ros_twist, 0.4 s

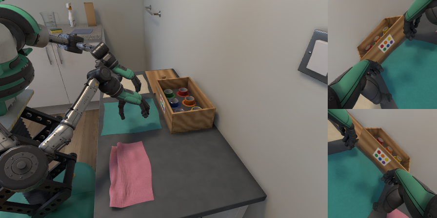R 491 -99 850, 0 -1 -100, 99 16 0, 69, tips 15 5 124, 21 89 126, 4 88 126, -13 89 122, -28 91 109. L 487 93 852, 1 0 -100, -97 23 -1, 69, tips 15 -5 124, 21 -89 126, 4 -89 125, -13 -89 122, -28 -91 108. Base. Camera 452 -741 1312, 21 80 -56, 97 -24 2

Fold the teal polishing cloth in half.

right_twist: {linear: {x: 0.002, y: 0.005, z: -0.065}, angular: {x: 0.00, y: 0.00, z: 0.00}}
right_gripper: {position: 0.069}
right_thumb: {thumb_x: 0.000, thumb_y: 0.000, thumb_z: 0.000}
right_index: {index_x: 0.000, index_y: 0.000, index_z: 0.000}
right_middle: {middle_x: 0.000, middle_y: 0.000, middle_z: 0.000}
right_ring: {ring_x: 0.000, ring_y: 0.000, ring_z: 0.000}
right_little: {little_x: 0.000, little_y: 0.000, little_z: 0.000}
left_twist: {linear: {x: 0.002, y: 0.006, z: -0.066}, angular: {x: 0.00, y: 0.02, z: 0.00}}
left_gripper: {position: 0.069}
left_thumb: {thumb_x: 0.000, thumb_y: 0.000, thumb_z: 0.000}
left_index: {index_x: 0.000, index_y: 0.000, index_z: 0.000}
left_middle: {middle_x: 0.000, middle_y: 0.000, middle_z: 0.000}
left_ring: {ring_x: 0.000, ring_y: 0.000, ring_z: 0.000}
left_little: {little_x: 0.000, little_y: 0.000, little_z: 0.000}
cmd_vel: {linear: {x: 0.000, y: 0.000}, angular: {z: 0.000}}
